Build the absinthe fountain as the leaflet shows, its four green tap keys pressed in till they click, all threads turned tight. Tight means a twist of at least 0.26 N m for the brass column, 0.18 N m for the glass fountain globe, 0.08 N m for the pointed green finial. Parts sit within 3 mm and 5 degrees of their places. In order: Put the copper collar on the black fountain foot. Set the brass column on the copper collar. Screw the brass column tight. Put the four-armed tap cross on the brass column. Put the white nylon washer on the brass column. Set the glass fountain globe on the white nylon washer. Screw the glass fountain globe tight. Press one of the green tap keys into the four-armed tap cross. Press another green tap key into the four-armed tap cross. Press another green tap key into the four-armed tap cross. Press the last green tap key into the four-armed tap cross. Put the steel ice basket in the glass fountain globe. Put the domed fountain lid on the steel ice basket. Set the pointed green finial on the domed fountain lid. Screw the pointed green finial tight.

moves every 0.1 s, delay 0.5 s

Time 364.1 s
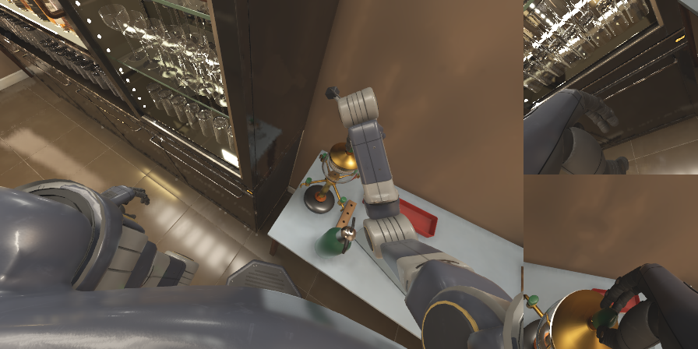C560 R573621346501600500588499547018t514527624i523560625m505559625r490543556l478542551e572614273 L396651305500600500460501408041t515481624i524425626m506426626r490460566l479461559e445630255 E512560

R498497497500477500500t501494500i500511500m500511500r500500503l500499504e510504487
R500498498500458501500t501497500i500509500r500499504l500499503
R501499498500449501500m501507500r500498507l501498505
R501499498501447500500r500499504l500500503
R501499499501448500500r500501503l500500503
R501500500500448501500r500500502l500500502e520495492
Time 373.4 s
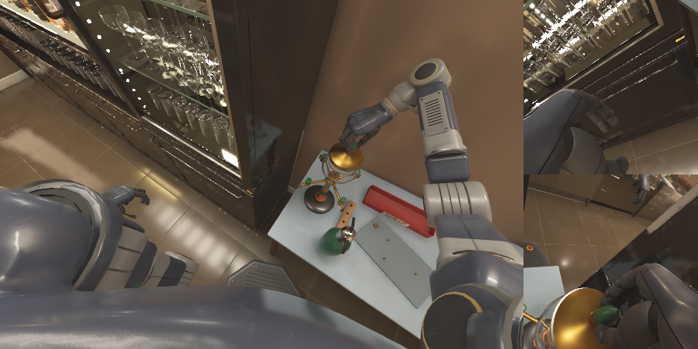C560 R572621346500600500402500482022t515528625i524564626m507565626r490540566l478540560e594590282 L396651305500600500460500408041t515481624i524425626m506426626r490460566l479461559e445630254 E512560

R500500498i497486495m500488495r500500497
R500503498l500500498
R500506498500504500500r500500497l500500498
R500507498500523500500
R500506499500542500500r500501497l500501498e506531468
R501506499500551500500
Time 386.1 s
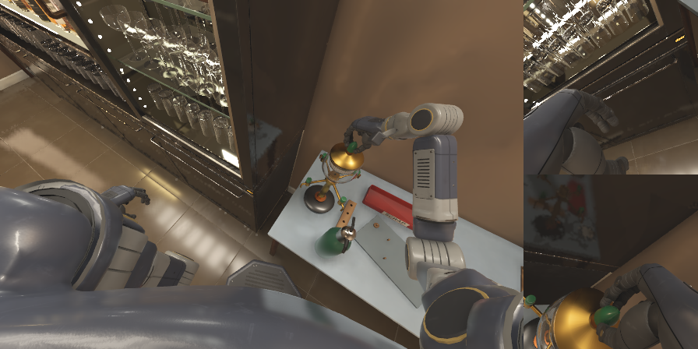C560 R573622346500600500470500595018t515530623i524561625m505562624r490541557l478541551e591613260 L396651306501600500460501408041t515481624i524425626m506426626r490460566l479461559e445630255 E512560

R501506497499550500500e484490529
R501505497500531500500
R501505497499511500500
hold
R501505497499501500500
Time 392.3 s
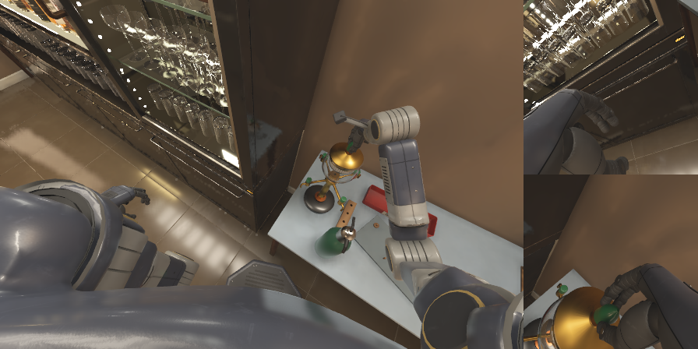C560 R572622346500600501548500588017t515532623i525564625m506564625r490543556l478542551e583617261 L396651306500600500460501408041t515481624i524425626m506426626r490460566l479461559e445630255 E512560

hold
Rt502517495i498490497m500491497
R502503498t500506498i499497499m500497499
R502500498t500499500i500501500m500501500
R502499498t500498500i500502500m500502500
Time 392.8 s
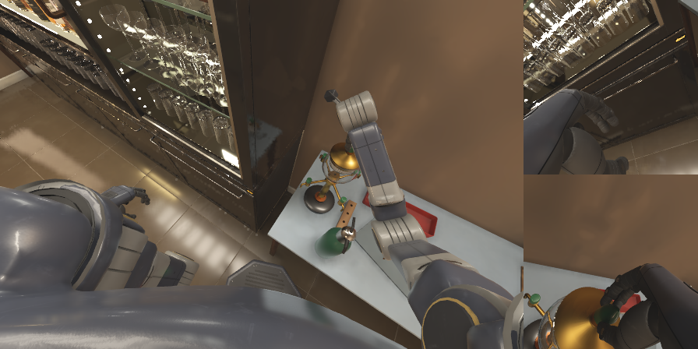C560 R572622346501600501588499548017t515532623i525564625m506564625r490543556l478542551e577613272 L396651305501600500460500408041t515481624i524425626m506426626r490460566l479461559e445630255 E512560

R501498498500497500500t500498500i500503500m500503500
R501499498500478500500t500497500i500504500m500504500
R501499498500458500500t500492500i500507500m500507500r500498504l501498503
R501499497500449500500r500499503l500499503e518509470
R501499498500447500500i499503500r500498506l500499504
R501500499501447501500i499501500l500499502
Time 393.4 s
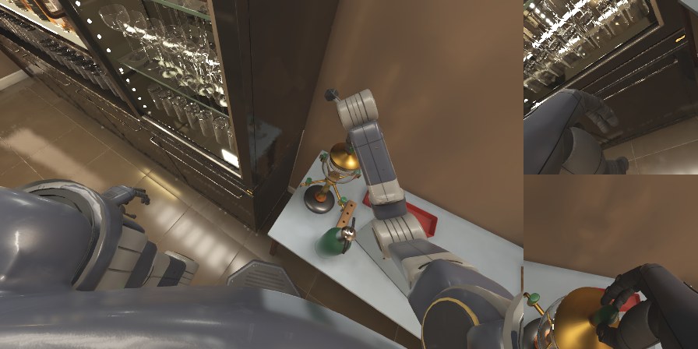C560 R572622346500600500588500547022t515529624i525565625m506565625r490543556l478542551e576613272 L396651305500600500460500408041t515481624i524425626m506426626r490460566l479461559e445630254 E512560

R500500500501448501500r500500504l501498504
R500500500500448501500r500500502
R501499499500447501500r500500502l501500503
R501499499500447501500r500500502l500500502
R500499499500447500500r500500502
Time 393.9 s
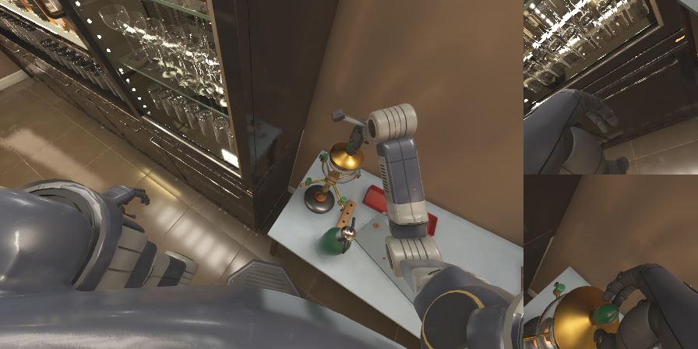C560 R572622346501600499533500594037t515521624i524573625m506573625r490542560l478541554e583616261 L396651305500600500460501408041t515481624i524425626m506426626r490460566l479461559e445630255 E512560

R500499499501448501500r500499501
R500499499500448501500r500499501
R499499499500447500500e504461537
R499499499501451500500
R500498499501470501500
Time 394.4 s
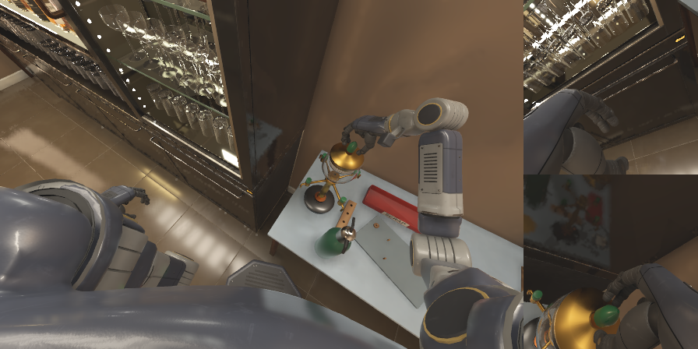C560 R572622346500600500446500584038t515520624i524573625m506573625r490541564l479539558e593609262 L396651305500600500460500408041t515481624i524425626m506426626r490460566l479461559e444630255 E512560

hold
hold
hold
hold
hold
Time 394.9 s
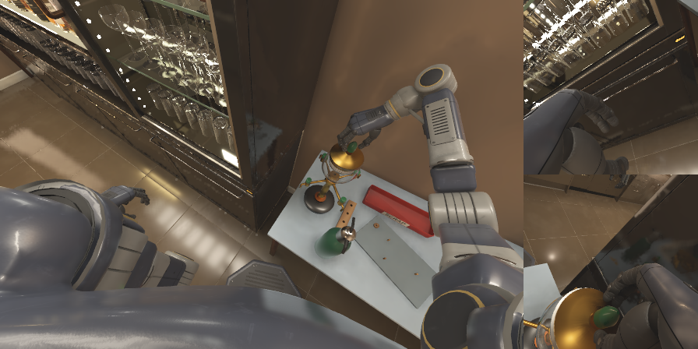C560 R572622346500600500400500491038t515520624i524573625m506573625r490540566l478539559e596591279 L396651305500600500460500408041t515481624i524425626m506426626r490460566l479461559e444630254 E512560

R501500500t500504500i500496500m500496500
R501500500500500499500
R501500499i500496500m500496500
Rt500503500i500496500m500496500
Ri500496500m500496500
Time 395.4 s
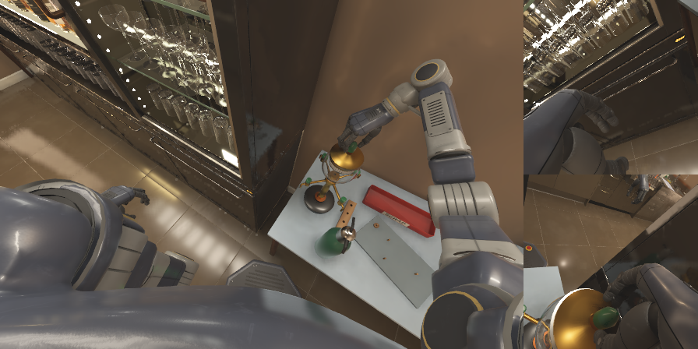C560 R572621346499600500402499482038t515520624i524573625m506573625r490540566l478539559e596589281 L395651305500600500460501408041t515481624i524425626m506426626r490460566l479461559e444630255 E512560

Rt500502500i500496500m500496500
Rt500503500i500496500m500496500
Ri500496500m500501500
Rt500503500i500495500
R499499498i500498499m500498499
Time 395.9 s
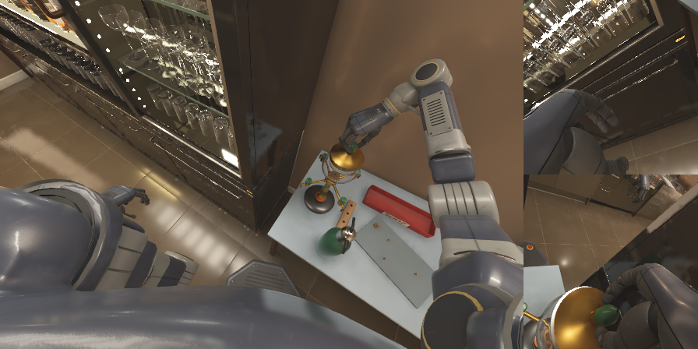C560 R573622346500600500402500482030t515524624i524569625m506569625r490540566l478539559e596589281 L396651305500600500460500408041t515481624i524425626m506426626r490460566l479461559e444630254 E512560

R498499498t501512497i499494498m500492498r500500498l500501498
R498500498t502522493i498490496m500488496r500500497l501500497
R499503498i498491497r500500497l501501497
R500506499500503500500t502515496i499493498m500494498r500500497l501501498
R500507499500522500500t502516495i499493498m500493498r500500497l501500498
R500506499500543500500t502519494i498491497m500492497r500500497l500500498
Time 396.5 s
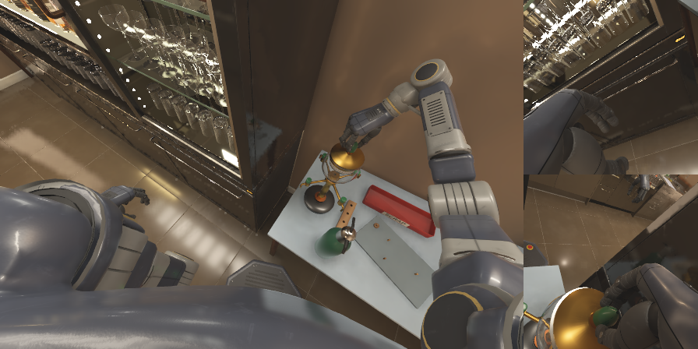C560 R573622346500600500402500482023t515527624i524563626m506566625r490540566l478539559e596589281 L396651305500600500460500408041t515481624i524425626m506426626r490460566l479461559e444630254 E512560

R501506498499552500500t502521493i498490497m500491497r500500497l500500498
R501506498499553501500t502522492m499490496r500500497l500500498e496535462
R500506499500553501500l500501498e491532465
R500506499500553500500i498489496r500501498l500501498
R500506498499553500500
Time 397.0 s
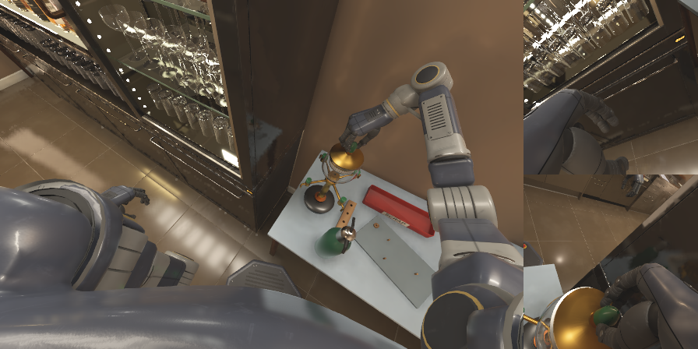C560 R572622346500600501400500496019t515529624i524562625m506562624r490540562l479540556e597592278 L396651305500600500460501408041t515481624i524425626m506426626r490460566l479461559e445630255 E512560

R500506499499554500500
R500505499500554500500t502520493r499501499l500501499
R501505498500553500500
R501505498499553500500
R501505498499554500500r500502499e485497521
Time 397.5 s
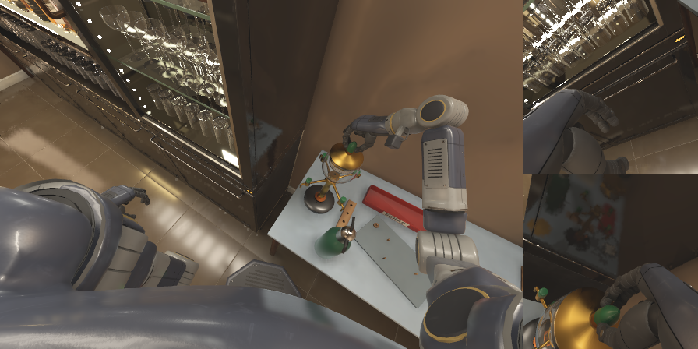C560 R572623346500600501442500582018t515530623i524562625m505563624r490540558l479541552e593610261 L396651306500600500460501408041t515481624i524425626m506426626r490460566l479461559e445630255 E512560

R501505498500554500500e485492528
R501505498500550500500
R501505498499531500500
R501505497499511499500
R501505497
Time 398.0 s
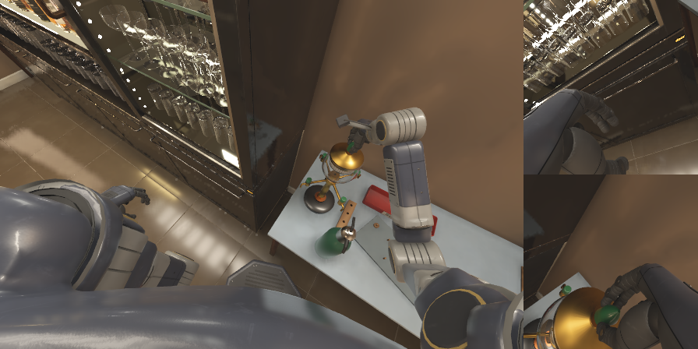C560 R572623346500600500538500592018t516530623i524562625m505563624r490541556l478542551e583617261 L396651306500600500460500408041t515481624i524425626m506426626r490460566l479461559e445630255 E512560

hold
R501504497t500515495i499491497m500492497
R501502498t500505499i500497499m500497499
R501500498t500499500i500501500m500501500
R501499498t500498500i499502500m500502500
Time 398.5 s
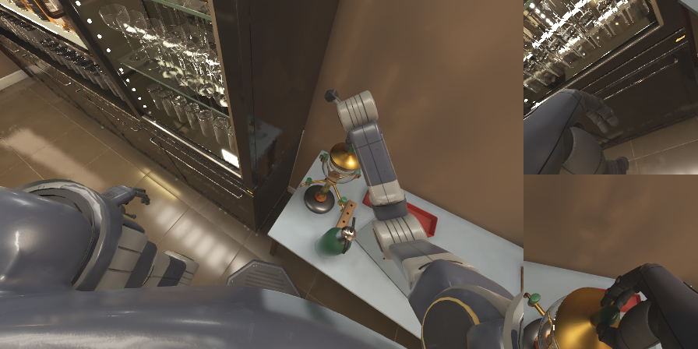C560 R573623346501600501588499547018t516530623i524562625m505563624r490543556l478542551e577613272 L396651305501600500460500408041t515481624i524425626m506426626r490460566l479461559e445630255 E512560

R501498498500497501500t500497500i499503500m500503500
R501498498500480501500t500496500i500504500m500504500
R501499498500463500500t500493501i500508500m500507501r500498504l500498504
R501499498500455500500m501506501r500499504l500499503e517508473
R500499499501453500500t499496501i500504500r500498507l501498506
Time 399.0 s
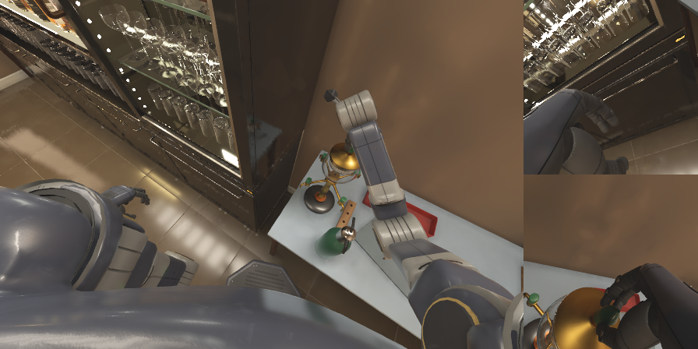C560 R572622346501600500588499547020t516529623i524564625m505564624r490543556l478542551e577612272 L396651305500600500460500408041t515481624i524425626m506426626r490460566l479461559e445630255 E512560

R501500499501454500500m501502500r500500504l500500503
R500500499500454500500r500500503l500500503
R500500499500453501500r500500502l500500502
R501499500500453501500r500500502
R501499500500454500500e521483507
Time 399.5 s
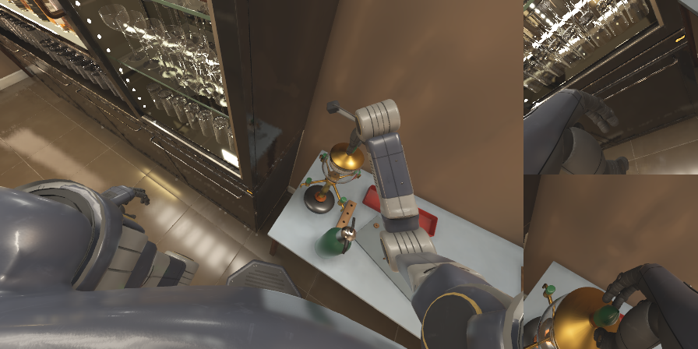C560 R572622346500600499557500582035t516522624i524572625m505571625r490542559l478540553e582615264 L396651305500600500460501408041t515481624i524425626m506426626r490460566l479461559e445630255 E512560

R500499499500454500500r500499501l501500501
R500500498500454501500r500499501
R499500499500453501500l500499501
R500499499501453500500l500499501
R500498499501457500500
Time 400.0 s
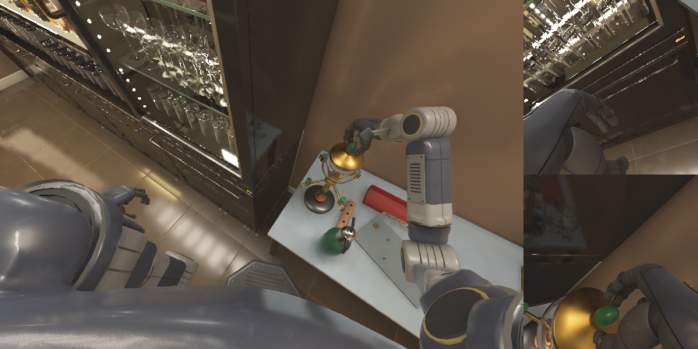C560 R572622346500600500480500598038t515520624i524573625m506573625r490541564l478540558e590614258 L396651305500600500460500408041t515481624i524425626m506426626r490460566l479461559e445630255 E512560

R499499499500474501500
R499499499500491501500
hold
hold
hold
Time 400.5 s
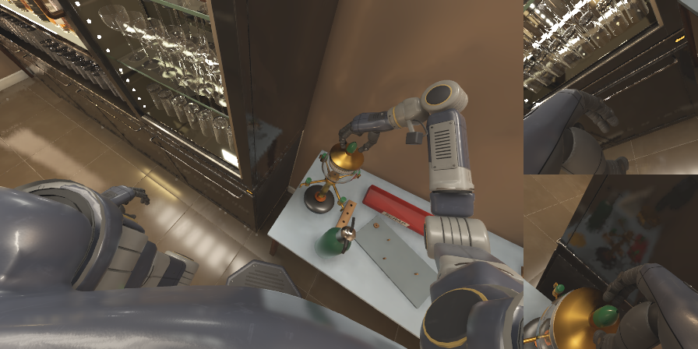C560 R572622346500600500407500537038t515520624i524573625m506573625r490540566l478539560e597600270 L396651305500600500460500408041t515481624i524425626m506426626r490460566l479461559e444630255 E512560

hold
R501500498t500505500i500496500m500495500
hold
R501500498t500505500i500496500m500495500
Rt500504500i500496500m500495500
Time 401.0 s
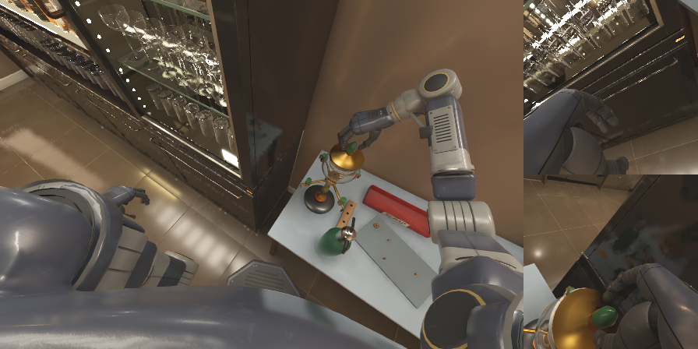C560 R572622346499600500401499514038t515520624i524573625m506573625r490540566l479539560e597596274 L396651305500600500460501408041t515481624i524425626m506426626r490460566l479461559e444630254 E512560

Rt500504500i500496500m500495500
Rt500504500i500496500m500495500
Rt500504500i500496500m500501500
Rt500499500i500496500m500501500
Rt500501499i500501500m500498499
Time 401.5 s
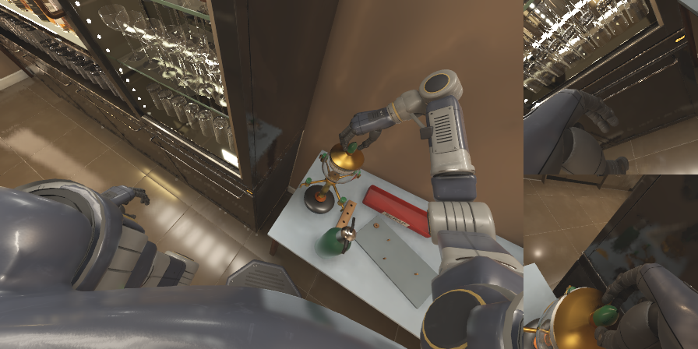C560 R572622346499600500401499514029t515525624i524569625m506568625r490540566l479539560e597596274 L396651305500600500460500408041t515481624i524425626m506426626r490460566l479461559e444630254 E512560

Rt501511497i499496499m500493498r500500499l500501499
R499499499t502519494i499493497m499490496r500500497l501500497
R499500499t501516496i499493498m499492497l501501497
R499503499t501517495i499492498m500491497r500500497
R499506498500503499500r500500497l501500498
R499506498500520499500t501519494i499491497m500491496l500500498
R500506499500538500500t502522493i498491497m499490496r500500497l500500498e499526471
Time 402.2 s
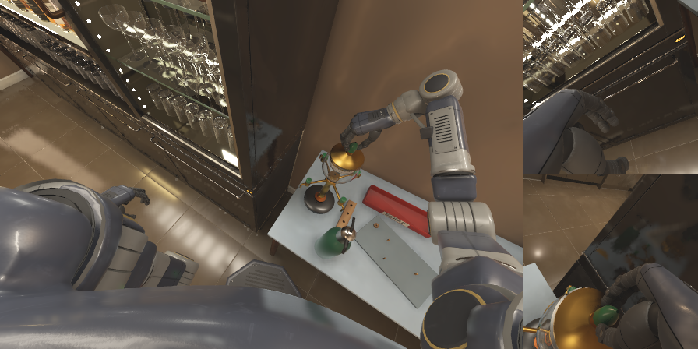C560 R573622346499600500401499515020t515529624i524564625m507564625r490540565l478539559e597596274 L396651305500600500460500408041t515481624i524425626m506426626r490460566l479461559e444630254 E512560

R500505499500547500500t504524492i498491497m499488496l500500498
R501505498499549500500r500501497l500501498
R501505499500549501500t507523492m499487495l500501498
R500505499500548500500l500501498
R500505499499548500500t508523492r499501499
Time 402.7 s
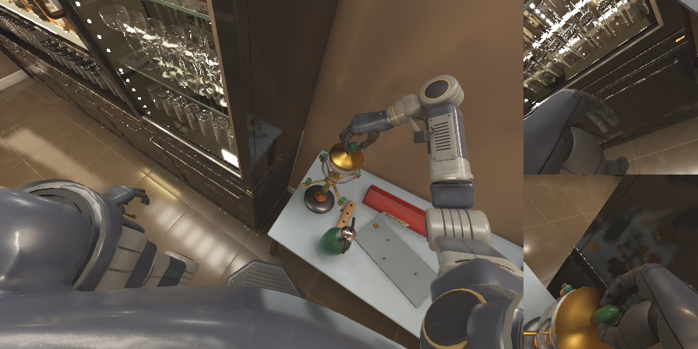C560 R572623346500600500404500527018t514530624i524562625m507563625r490540561l479540555e597599271 L396651305500600500460501408041t515481624i524425626m506426626r490460566l479461559e445630255 E512560

R500504499499549500500
R500504498500549500500
R500505498500549500500r500501499l500501499
R500505498499549500500e487498518
R500504498499545500500
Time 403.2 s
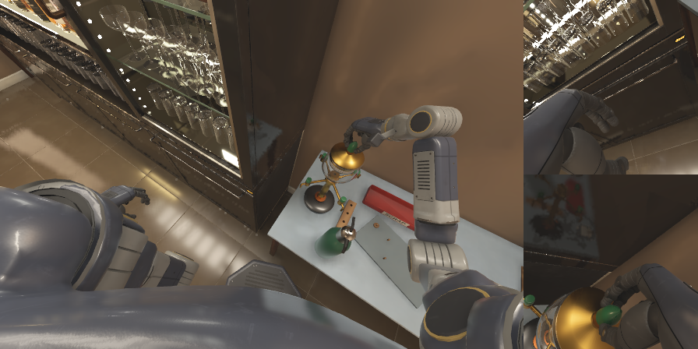C560 R573623346500600501470500595017t512531623i523562624m505564625r490541557l478541552e591613258 L396651306500600500460501408041t515481624i524425626m506426626r490460566l479461559e445630255 E512560

R500504499500528500500
R500504499500511500500
hold
hold
R500503498499495500500
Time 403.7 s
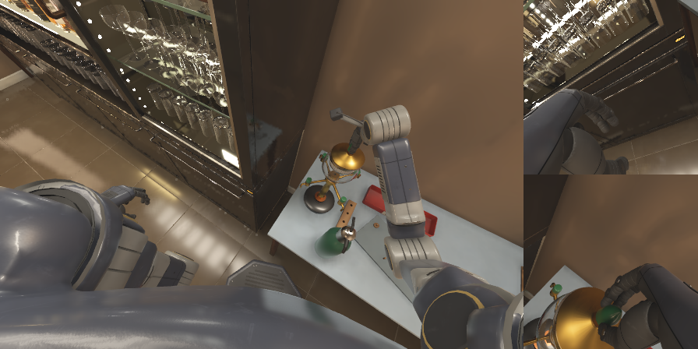C560 R573623346500600500557499582017t513531624i523562625m505564625r490542556l478542551e582616262 L396651306500600500460501408041t515481624i524425626m506426626r490460566l479461559e445630255 E512560

R500502498499490500500
R499502497499492501500
R498502497i498489497r500501500
R498502498500500500500
hold
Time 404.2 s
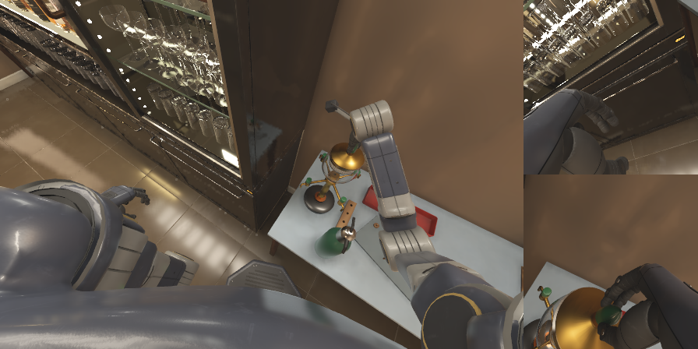C560 R572623346501600501569499572017t514531624i523562625m505563625r490542556l478542551e580615266 L396651305500600500460501408041t515481624i524425626m506426626r490460566l479461559e445630255 E512560

R499502498
hold
Rt502517495i499491497m500491497
Rt501506498i500497499m500497499
Rt500499500i500501500m500501500
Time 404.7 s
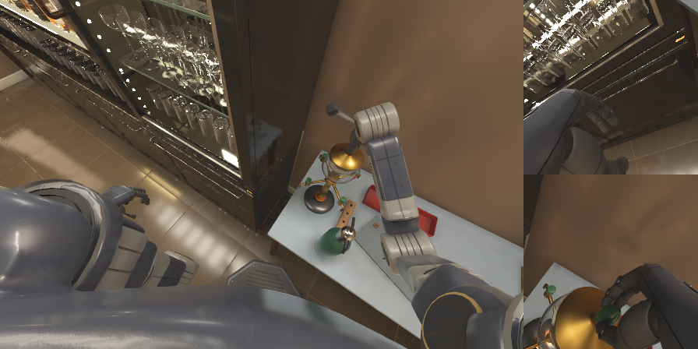C560 R572623345500600501563499578017t516531624i523563625m505563625r490543556l478542551e580616265 L396651305500600500460500408041t515481624i524425626m506426626r490460566l479461559e445630255 E512560

Rt500498500i500502500m500502500
Rt500497500i499503500m500503500
Rt500496500i500504500m500504500
Rt499492500i500508500m500508500r500498503l500498504
Rm501506500r500497504l500499503
Rr500498506l501498505
Rl501500503
Rl500500503
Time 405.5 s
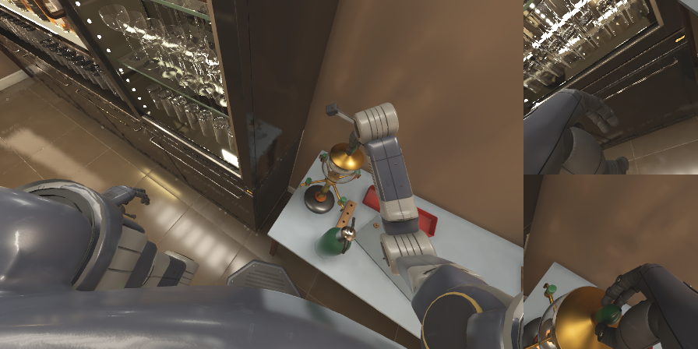C560 R572623345500600500563499578022t516529624i523565625m505565625r490543556l478542551e580616264 L396651305500600500460500408041t515481624i524425626m506426626r490460566l479461559e445630255 E512560

Rr500500502l500500502
Rr500500502
Rr500500502l500500501
R500498498r500500502l500500501
R500489498
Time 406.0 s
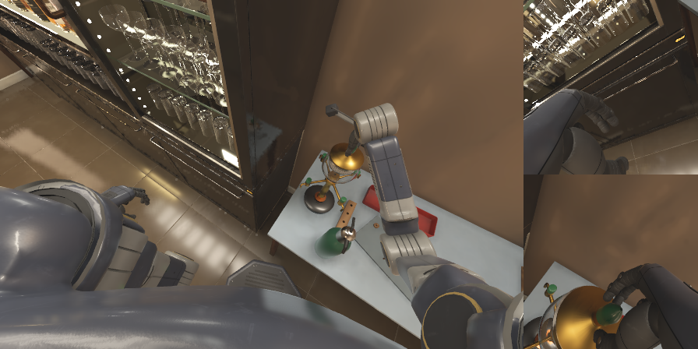C560 R572623345500600500563500578038t515521624i523573625m506573625r490540562l478540556e580616264 L396651305500600500460500408041t515481624i524425626m506426626r490460566l479461559e445630255 E512560

R501480498
R507475495500498500500l501499501
R515476490500495500500
R528484483500492500500e516499487
R539492476500490500500e517505475
R544497472500489500500e513508470
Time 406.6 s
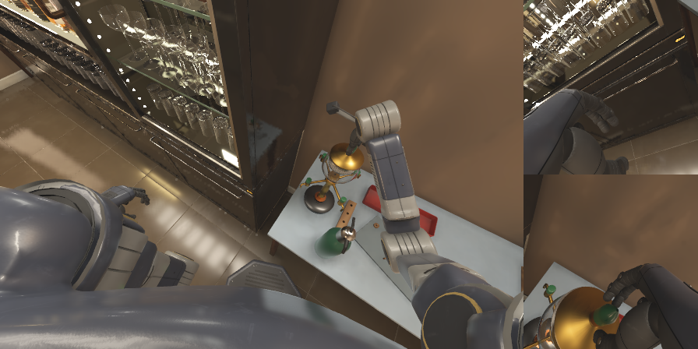C560 R572620345500600500563500578038t515521624i523574625m506573625r490540566l478540559e581615265 L396651305500600500460500408041t515481624i524425626m506426626r490460566l479461559e445630255 E512560

R545499472500489501500e509507470
R545500473500489500500e508505472
R543501474500489500500
R541501474500489500500
R538500476500490500500
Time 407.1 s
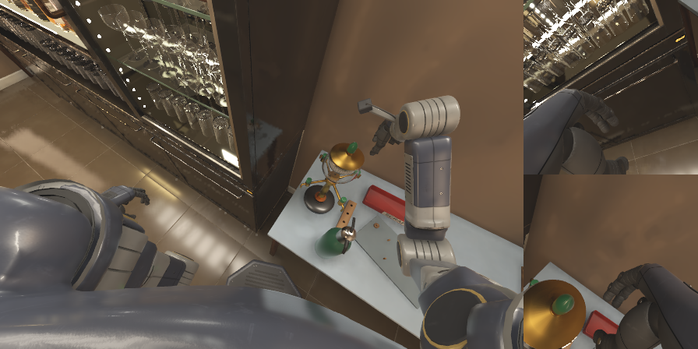C560 R586611337501600500552500585038t515521624i523574625m506573625r490540566l479539560e587614261 L396651305501600500460500408041t515481624i524425626m506426626r490460566l479461559e445630254 E512560

R533500479500492500500
R527500483500493499500
R515500490
R504500496500499500500
hold
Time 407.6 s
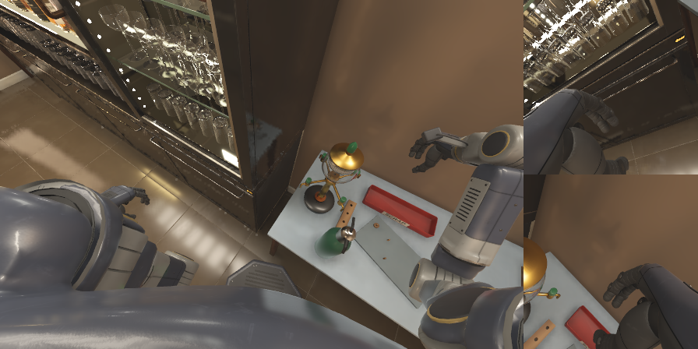C560 R610612322500600500533500594038t515521624i523574625m506573625r490540566l479539560e591617246 L396651305500600500460500408041t515481624i524425626m506426626r490460566l479461559e444630255 E512560

hold
hold
hold
R500499499
hold
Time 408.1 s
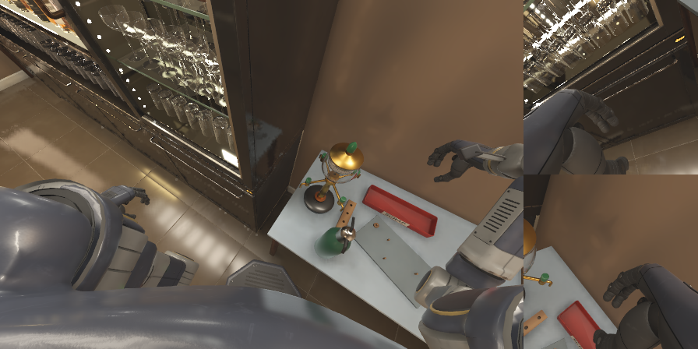C560 R619612317500600501525500597038t515521624i523574625m506573625r490540566l479539560e593616242 L396651305500600500460500408041t515481624i524425626m506426626r490460566l479461559e444630255 E512560

R499499499
hold
hold
hold
hold
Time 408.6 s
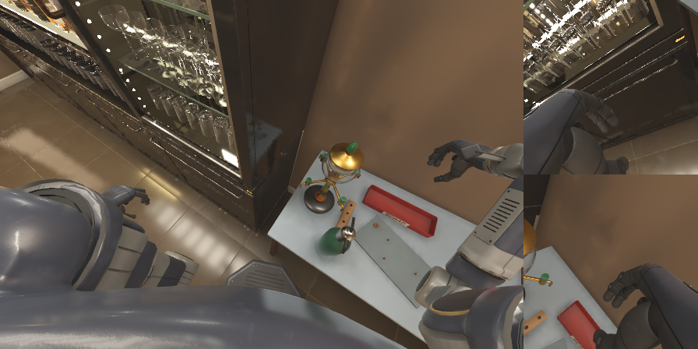C560 R619612317500600500525500597038t515521624i523574625m506573625r490540566l479539560e593616242 L396651305500600500460500408041t515481624i524425626m506426626r490460566l479461559e444630255 E512560

hold
hold
hold
hold
hold
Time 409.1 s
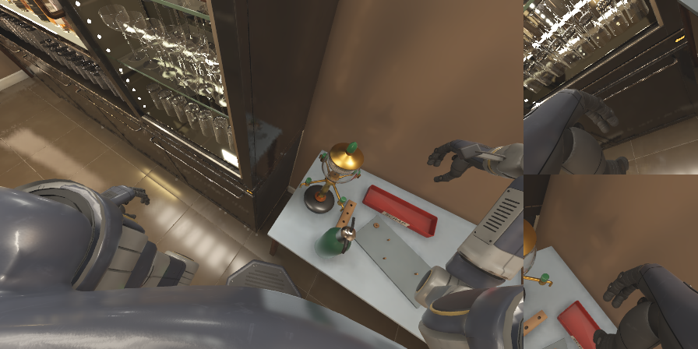C560 R619612317500600500525500597038t515521624i523574625m506573625r490540566l479539560e593616242 L396651305500600500460500408041t515481624i524425626m506426626r490460566l479461559e444630255 E512560

done
